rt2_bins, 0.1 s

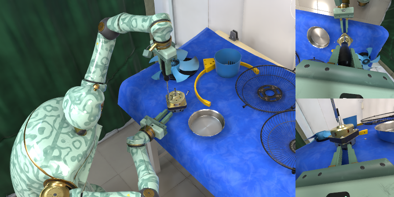R 519 281 18, 53 85 0, 85 -53 0, 18. L 529 294 262, -1 0 -100, -66 75 1, 29. Camera 741 -851 1253, -18 69 -70, 98 14 -12

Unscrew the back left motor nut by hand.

0 129 129 127 128 128 128 214 128 128 121 128 128 128 255
